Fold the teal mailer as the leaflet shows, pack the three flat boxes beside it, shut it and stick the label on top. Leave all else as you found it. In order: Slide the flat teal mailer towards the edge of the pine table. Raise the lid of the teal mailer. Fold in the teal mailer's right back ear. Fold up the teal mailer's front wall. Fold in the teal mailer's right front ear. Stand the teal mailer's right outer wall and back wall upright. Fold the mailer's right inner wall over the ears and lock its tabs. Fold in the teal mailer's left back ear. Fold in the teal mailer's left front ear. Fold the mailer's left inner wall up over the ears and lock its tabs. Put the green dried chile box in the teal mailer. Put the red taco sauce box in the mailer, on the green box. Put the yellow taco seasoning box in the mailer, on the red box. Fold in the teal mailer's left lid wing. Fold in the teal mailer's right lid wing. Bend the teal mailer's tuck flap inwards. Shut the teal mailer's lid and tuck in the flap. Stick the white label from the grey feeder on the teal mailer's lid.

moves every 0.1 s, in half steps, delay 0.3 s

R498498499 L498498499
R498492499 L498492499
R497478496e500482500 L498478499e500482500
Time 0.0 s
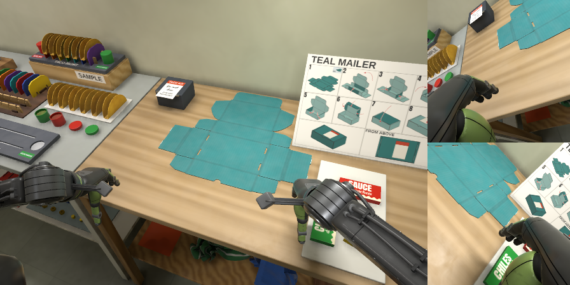C544 R538653345500600500512500599096t515488623i521606624m504606625r487607622l472604602e567589253 L419656363500600501488500401096t515512623i521394624m504394625r487393622l472396602e342626332

R497460496e500464500 L496462498e498464499
R498448499e500454500 L496450498e500454500
R498448499e498454499 L497450496e502454501
R498452499e498456499 L499454497e502456501
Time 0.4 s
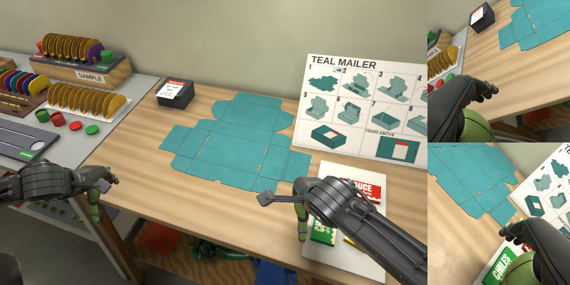C544 R538650345500600500512500599096t515488623i521606624m504606625r487607622l472604602e566588252 L419652363500600500488500401096t515512623i521394624m504394625r487393622l472396602e342624332

R496462498e500462500 L498464499e500462500
R496478498e503470504 L498478499e499474497
hold
R499498497
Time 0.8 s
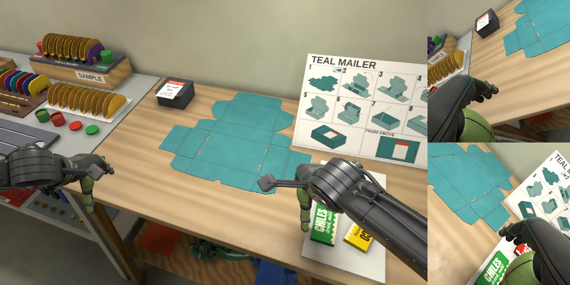C544 R538640345500600500512500599096t515488623i521606624m504606625r487607622l472604602e566578252 L419642363500600501488501401096t515512623i521394624m504394625r487393622l472396602e342614333

hold
hold
hold
B504502494
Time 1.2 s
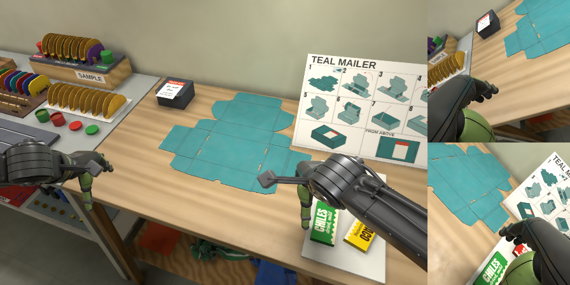C544 R538639345500600500512500599096t515488623i521606624m504606625r487607622l472604602e567574253 L419641363500600500488500401096t515512623i521394624m504394625r487393622l472396602e342611332

B513506480
B524511462
B533516448
B539518441
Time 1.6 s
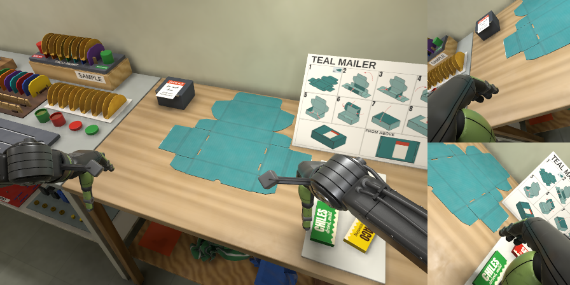C544 R539638344500600500513500599096t515488623i521606624m504606625r487607622l472604602e566574252 L421641364500600501487501401096t515512623i521394624m504394625r487393622l472396602e342611333

B539517441
B534515448
B524511462
B512505481
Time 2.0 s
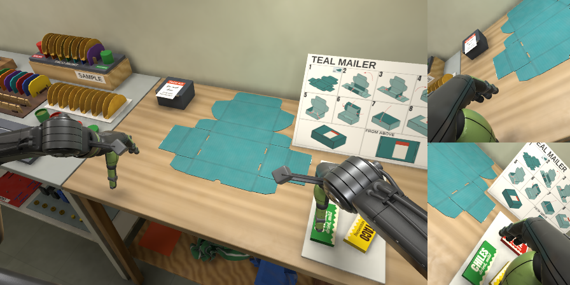C544 R548638343500600500529500596096t515488623i521606624m504606625r487607622l472604602e561574248 L434641381500600501472500404096t515512623i521394624m504394625r487393622l472396602e351611359

hold
hold
hold
hold
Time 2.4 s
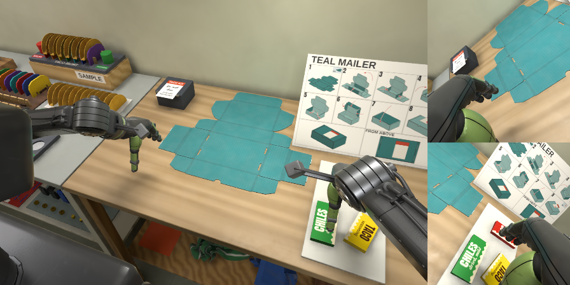C544 R554639342500600500538500593096t515488623i521606624m504606625r487607622l472604602e557575244 L444641391500600500463500407096t515512623i521394624m504394625r487393622l472396602e361611380

hold
hold
hold
hold
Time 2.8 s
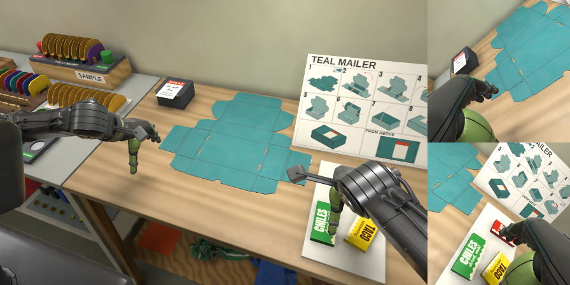C544 R554638341500600500537500593096t515488623i521606624m504606625r487607622l472604602e557574244 L444641389500600501463501407096t515512623i521394624m504394625r487393622l472396602e361611380

hold
hold
Lm500503500
Li498500500m500520498r500513502l500503502
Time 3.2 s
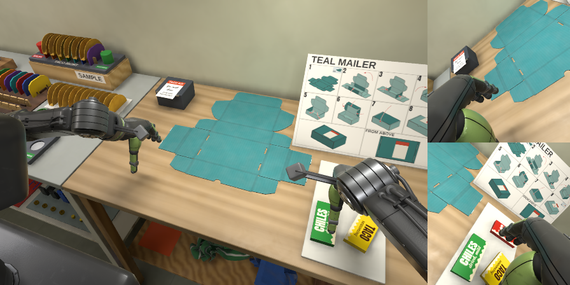C544 R554638341500600500537500593096t515488623i521606624m504606625r487607622l472604602e557574244 L444641390500600501463500407096t515512623i521394624m504394625r487393622l472396602e361611380

Li496500500m500547483r500540494l502524507
Li495500500m502555459r502560468l506556494
Lm502537455r503549450l507560465
Li498500500m502513469r503522455l504535454
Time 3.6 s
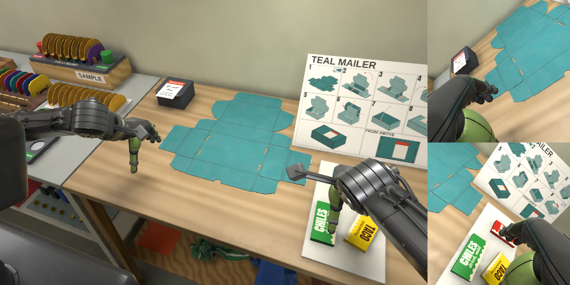C544 R554639341500600500537500593096t515488623i521606624m504606625r487607622l472604602e557574244 L444641390500600501463500407095t515512623i520394624m504409624r487402623l472398604e361611380

Ll501507468
Ll500499487
Lr500500498
Rm500497500 Lr500500499l501500498
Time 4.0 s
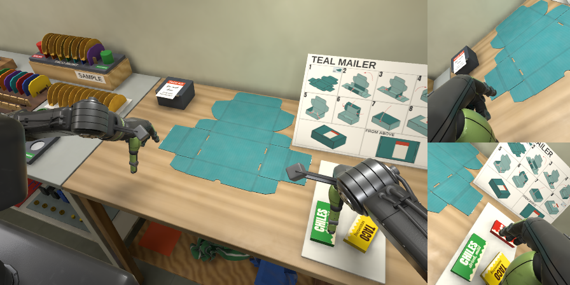C544 R554638341500600500537500593096t515488623i521606624m504606625r487607622l472604602e557574244 L444641390500600501463500407071t515512623i515395624m506456576r490460571l478463568e361611380

Ri498500500m500480498r500487501l500497502
Ri496500500m501453483r500460494l502476507 Ll500499499
Ri495500500m502445459r502440468l506444494
Rm502463455r503451451l507440465
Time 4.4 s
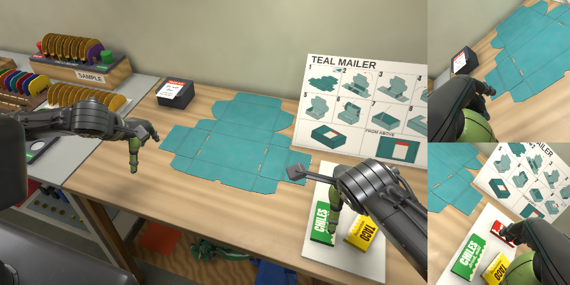C544 R554639341500600500537500593096t515488623i521606624m504604625r487606622l472604602e557574244 L444641390500600501463500407072t515512623i515394624m506456575r490460567l479461561e361611380

Ri498500500m501487469r503478455l504465454
Rl501493468
hold
Rl501499497
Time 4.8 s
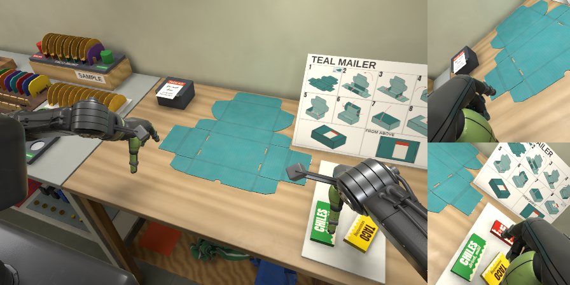C544 R554639341500600500537500593071t515488623i516604624m506544581r490541581l479539583e557574244 L444641390500600501463500407072t515512623i515394624m506456575r490460567l479461560e361611380

R500496500r500500499l501500497
R507494499502502501500l501500498
R519492499504506500500
R532490499509512500500l500500499
R543488500511516501500
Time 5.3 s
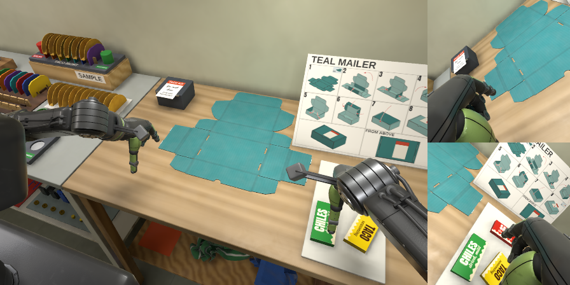C544 R554638341500600500537500593072t515488623i515606624m506544575r490540567l479538561e557574244 L444641390500600501463500407072t515512623i515394624m506456575r490460567l479461560e361611380

R555488500512518504500
R564490500515520506500e507556479
R568494500517522507500e509572480
R570500501517522507500e508578486
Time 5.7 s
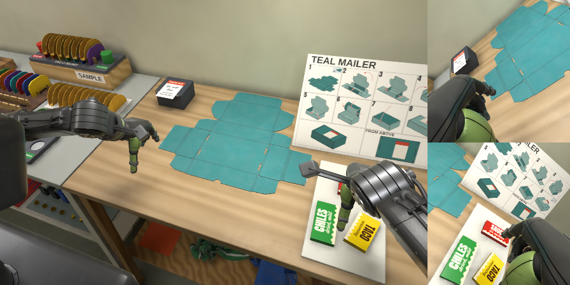C544 R561637342499600505545495589072t515488623i515606624m506544575r490540566l479539560e558579242 L444641390500600501463500407072t515512623i515394624m506456575r490460567l479461560e361611380

R569506503516522509500e508576498
R565518510515522510500e506586510
R555526521515522515500e506586523
R544534533514520517500e503592540
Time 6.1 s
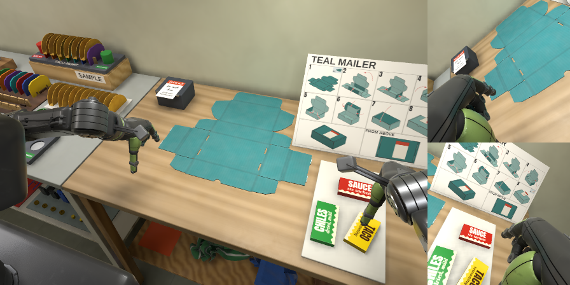C544 R576636343495598518558488580072t515488623i515606624m506544575r490540566l479539560e560593238 L444641390500600501463501407072t515512623i515394624m506456575r490460567l479461560e361611380

R531536548512514516500e501590557
R514538567510510515500e499580574
R497536585506506514500e495566588
R481528599504502514500e492554603
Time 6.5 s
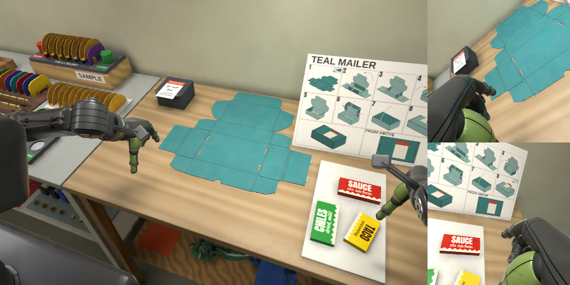C544 R589642348488595530572488568072t515488623i515606624m506544575r490540566l479539560e561611242 L444641390500600500463500407072t515512623i515394624m506456575r490460567l479461560e361611380

R464518608503498511500e489540610
R451510612501494507500e483526616
R442502612495492504500e477510619
R437500605489488503500e473492617
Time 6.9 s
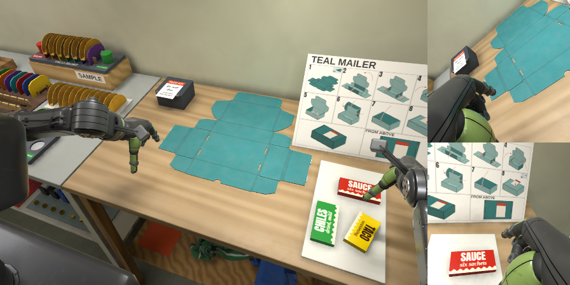C544 R589650366478591535576493565072t515488623i515606624m506544575r490540566l479539560e560626261 L444641390500600501463500407072t515512623i515394624m506456575r490460567l479461560e361611380

R434496594484488500500e471476612
R433488582482488499500e468466605
R435478570481488497500e464460596
R440472561483488493500e462456584
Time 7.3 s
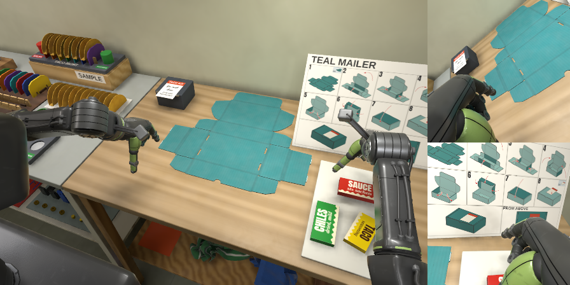C544 R577652390471591529572500570072t515488623i515606624m506544575r490540566l479539560e555629286 L444641390500600501463500407072t515512623i515394624m506456575r490460567l479461560e361611380

R446468550486488492500e463454573
R451464540487490491500e464454562
R461464531490492490500e467458553
R468468521491494491500e471466541
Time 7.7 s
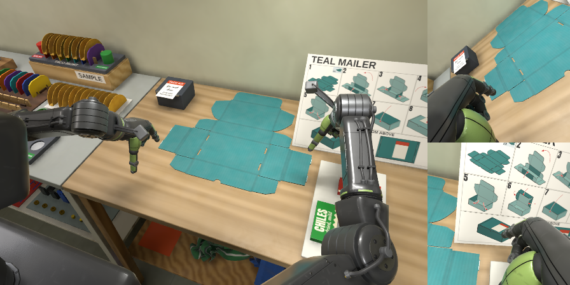C544 R564649406471595514565509576072t515488623i515606624m506544575r490540566l479539560e548620307 L444641390500600501463500407072t515512623i515394624m506456575r490460567l479461560e361611380

R476474514492496493500e475468534
R484480509496498495500
R491486504497498496500
hold
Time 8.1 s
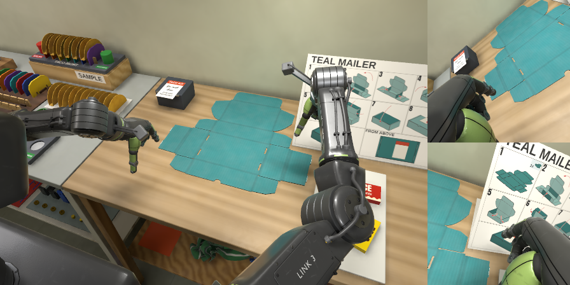C544 R555642413476597504560512579072t515488623i515606624m506544575r490540566l479539560e541612318 L444641390500600501463500407072t515512623i515394624m506456575r490460567l479461560e361611380

hold
hold
hold
hold
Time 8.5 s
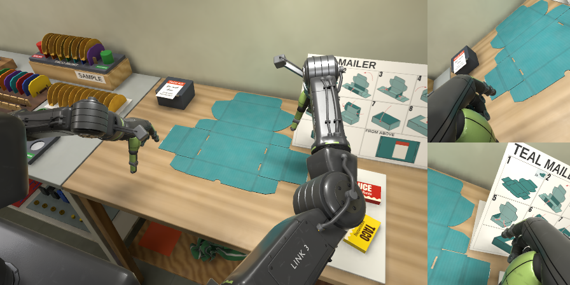C544 R553639415479598500559513579072t515488623i515606624m506544575r490540566l479539560e539608321 L444641390500600500463500407072t515512623i515394624m506456575r490460567l479461560e361611380

R496496495
hold
hold
R500498496
hold
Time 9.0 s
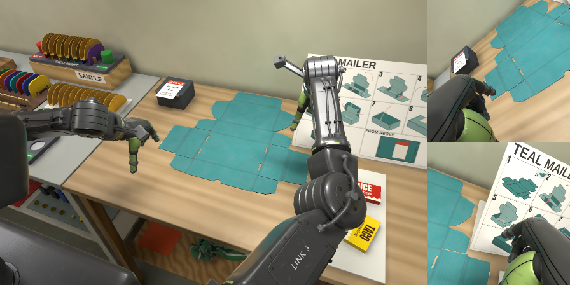C544 R553639414479598500559512580072t515488623i515606624m506544575r490540566l479539560e539608321 L444641390500600500463500407072t515512623i515394624m506456575r490460567l479461560e361611380

R499504497 L502500505
R498538499 L510506537496496498500
R499576497 L520514572494490494500
R499596497 L525518588494488494500
R499596497 L526518591494488494500
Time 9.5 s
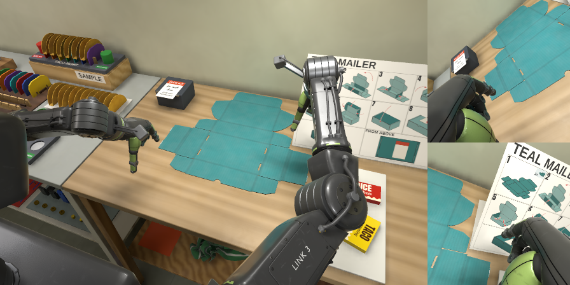C544 R553640414479598501559512579072t515488623i515606624m506544575r490540566l479539560e539609320 L444641390500600501463500407072t515512623i515394624m506456575r490460567l479461560e361611380

R499594497 L526516591495488493500
R497586496 L524516590495488493500e533502506
R497552496 L525516588495488493500
R497516496 L526514591495488493500
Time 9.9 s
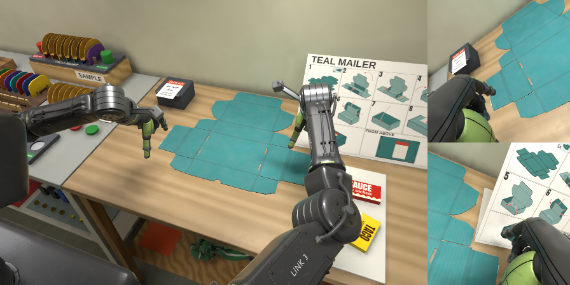C544 R553659414479598500559513579072t515488623i515606624m506544575r490540566l479539560e539619319 L449645408503600495470496405072t515512623i515394624m506456575r490460567l479461560e365613381

R499498497 L526516591495488493500
L526516591495488493500
L527514589495488493500
L524518586497488494500
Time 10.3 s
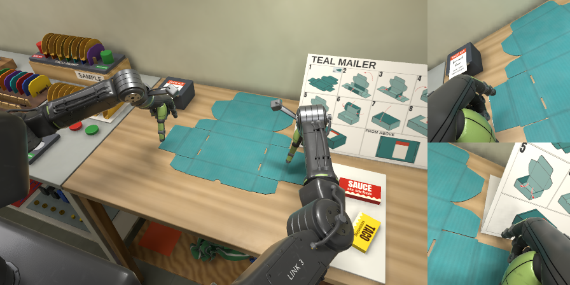C544 R553671414479598501559512579072t515488623i515606624m506544575r490540566l479539560e537624318 L455649428509599490478492403072t515512623i515394624m506456575r490460567l479461560e374614382

L517538561498492495500
L508558532499496497500
L503576511
L499578502e516528491
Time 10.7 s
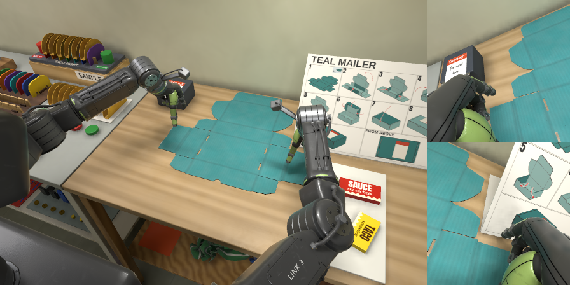C544 R553671414479598500560512579072t515488623i515606624m506544575r490540566l479539560e537624318 L461653447514598486486488402072t515512623i515394624m506456575r490460567l479461560e390613382

L497548496
L496514498
L499498497
hold
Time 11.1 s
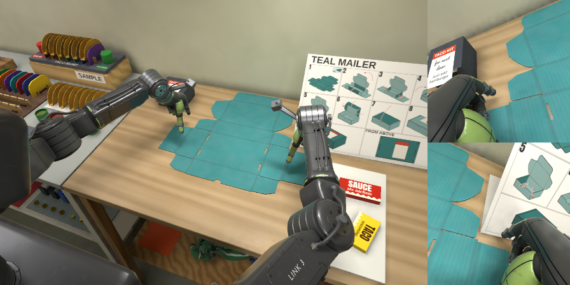C544 R553671414479598500560512579072t515488623i515606624m506544575r490540566l479539560e537624318 L462668452515598485488487402072t515512623i515394624m506456575r490460567l479461560e396618381

hold
hold
L497496496
L496494495
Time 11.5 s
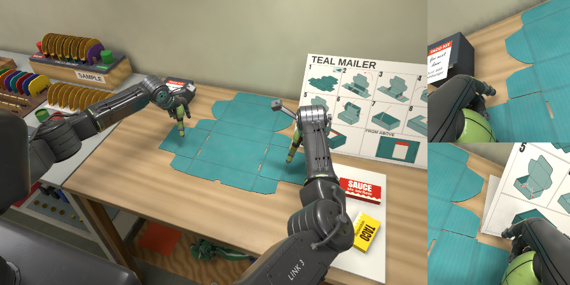C544 R553671414479598500560512579072t515488623i515606624m506544575r490540566l479539560e537624318 L462671452516598486488488402072t515512623i515394624m506456575r490460567l479461560e396619380

hold
hold
hold
R498516499 L501516498
R500534500 L503536499
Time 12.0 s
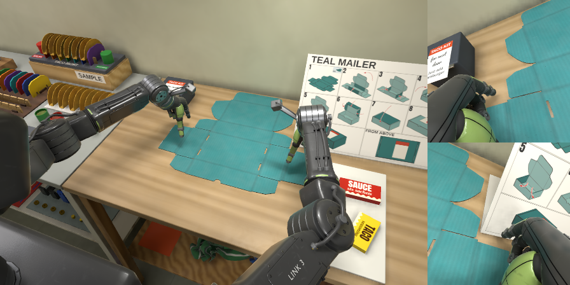C544 R553671414479598500560512579072t515488623i515606624m506544575r490540566l479539560e537624318 L462670452515598486488488402072t515512623i515394624m506456575r490460567l479461560e395619381

R498538499 L503538499
R498526499 L501526498
R499516497 L499516497
R497514496 L497514496
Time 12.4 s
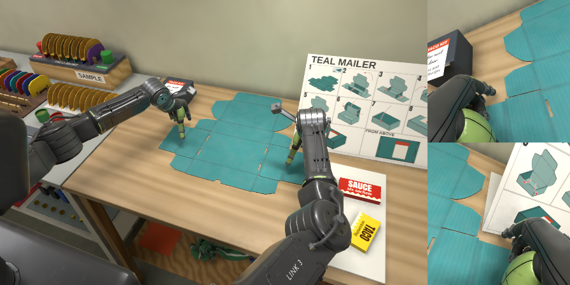C544 R553675414479598500560513579072t515488623i515606624m506544575r490540566l479539560e536625318 L462674452515598486488488402072t515512623i515394624m506456575r490460567l479461560e397621380

L497508496
hold
hold
hold
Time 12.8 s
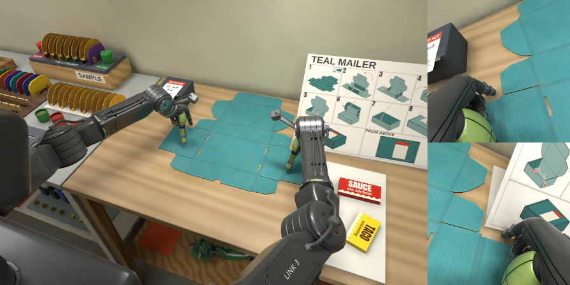C544 R554680415479598500560513579072t515488623i515606624m506544575r490540566l479539560e535627319 L463679452516598486488488402072t515512623i515394624m506456575r490460567l479461560e399623379

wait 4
R497502494 L497504494
R494508490 L497508494
L497506494
R498504495500502500500
hold
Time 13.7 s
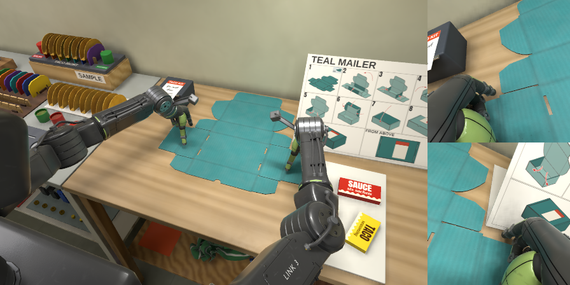C544 R553681415479598501560512579072t515488623i515606624m506544575r490540566l479539560e535628319 L463680452515598486488488402072t515512623i515394624m506456575r490460567l479461560e399623379

Ri500497501
R498502495 B499500500
Li500502501 B491504501
Ri499496501 B477509501
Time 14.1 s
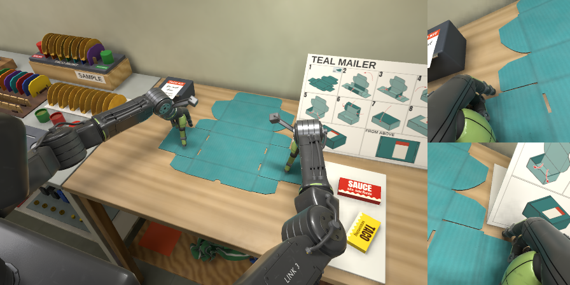C544 R553682414479598502560511579073t515488623i515607623m506544575r490540566l479539560e535629318 L463681452516598486488488401072t515512623i515393623m506456575r490460567l479461560e398624379

B464515502
Ri500491504 Li498505502 B458517503
Ri500490504 B459517503
Li498503501 B469513502
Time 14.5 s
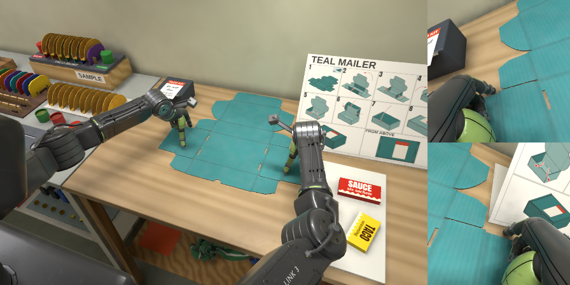C544 R551682412479598502560511579075t515488623i515612621m506544575r490540566l479539560e533629314 L461681450516598487487489401073t515512623i517391623m506456575r490460567l479461560e395623375

B485506501
Ri500499500 Li500501500
Ri500501500 Li501500500
Ri500504499
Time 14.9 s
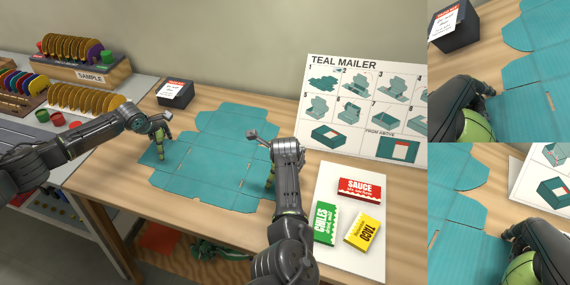C544 R534681397480598502560511580070t515488623i515602625m506544575r490540566l479539560e519629302 L444680435516598487488489401071t515512623i515396624m506456575r490460567l479461560e382624362

Ri500508497 Li501496499
Ri500509497 Li502494498
R499506493497500501500i500508497 Li502495498
Ri500506498 Li501495498
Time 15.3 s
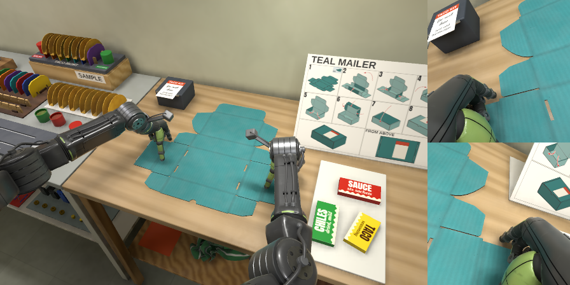C544 R536681399479598502559511580068t515488623i515598626m506544575r490540566l479539560e519628302 L445681436516598487489489401069t515512623i514400625m506456575r490460567l479461560e382623362

hold
Li501494498
R498498499500500500500 L499498497500500500500i501493498
Ri500500499
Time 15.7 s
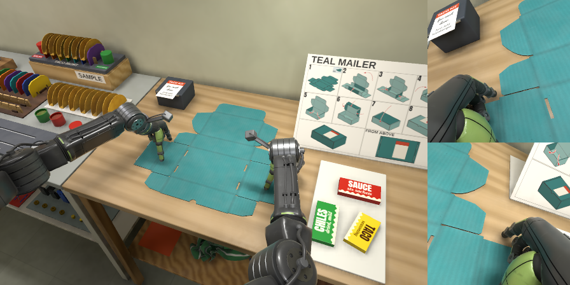C544 R535681398479598502559511580072t515488623i515607623m506544575r490540566l479539560e519629302 L445681435516598487489489401070t515512623i515397625m506456575r490460567l479461560e382624362

R499498497 Li500496499
Ri500499500 Li500499499
Ri500498501
Ri500495502 Li499501500
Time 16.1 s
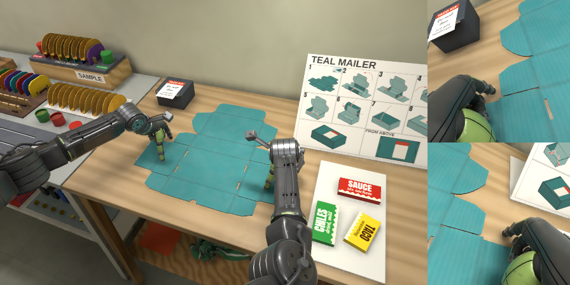C544 R535682399479598502559511580073t515488623i515608623m506544575r490540566l479539560e519629302 L445681436516598487489489401073t515512623i516392623m506456575r490460567l479461560e382624362

Ri500493502
Ri500492503
Ri500491503
Ri500491503
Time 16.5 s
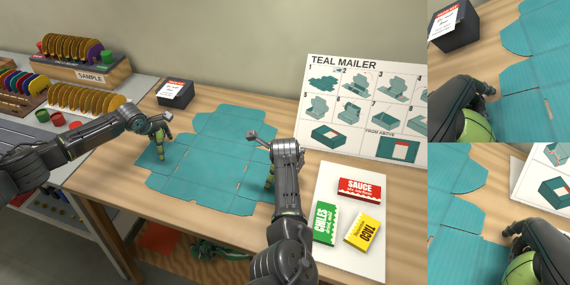C544 R535682399479598502559511580073t515488623i516607623m506544575r490540566l479539560e519629302 L445681436516598487489489401072t515512623i516394624m506456575r490460567l479461560e381624362

Ri500491502
hold
hold
Ri499495501
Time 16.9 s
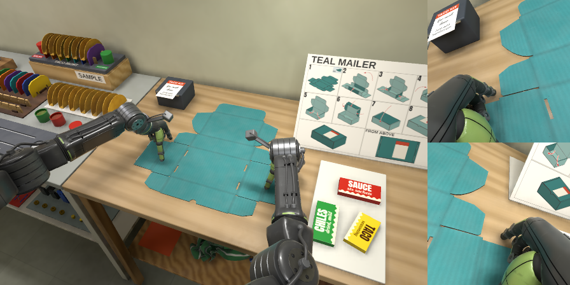C544 R535681399480598502559511580070t515488623i516601625m506544575r490540566l479539560e519629302 L445681436516598487489489401072t515512623i515395624m506456575r490460567l479461560e381624362

hold
Ri499495501
hold
Ri500495501
Li499497498
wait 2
Ri500496501
hold
Li500496498
hold
Ri500497500 Li500495497
hold
Li499494497
Ri500497501
hold
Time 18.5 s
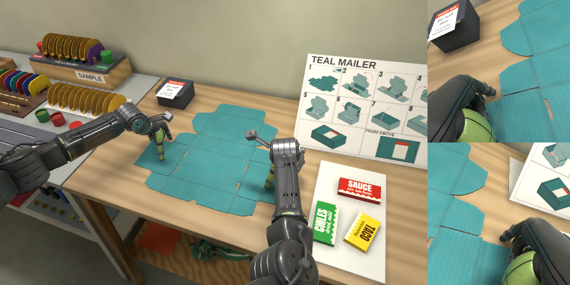C544 R536681399480598503559510580068t515488623i515598626m506544575r490540566l479539560e519629301 L445681435516598487489489401072t515512623i515394624m506456575r490460567l479461560e381624362

Ri500496501 Li500495497
Li500495497
hold
R493502496 L496498498
R483502498 L493498496
R472502501 L489498492i501495497
R464502503 L485498490
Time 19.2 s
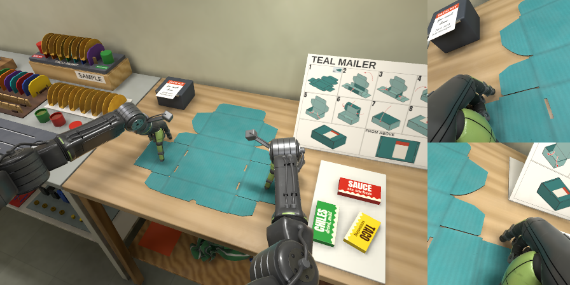C544 R535681399480598503559510580068t515488623i515598626m506544575r490540566l479539560e519629301 L445681435516598487489489401073t515512623i515393623m506456575r490460567l479461560e381624362

R461502504 L484500491i500496498
R464502503i501497501 L486500492i499500500
R462502500 L483498489i500502501
R455502482 L468498476
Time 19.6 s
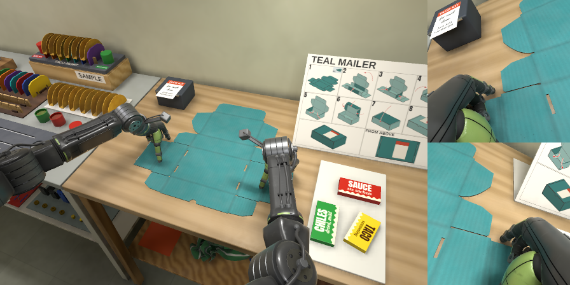C544 R531681400480598502560510580068t515488623i515597626m506544575r490540566l479539560e518630302 L443681434516598487489489401073t515512623i516391623m506456575r490460567l479461560e378624362

R446502466497498501500i502497501 L454498464i500503501
R448502454497496501500 L450498455499502502500
R453502448496492500500 L454498450498506504500
R461502445492488498500i500497500 L458498448497510505500i500502501
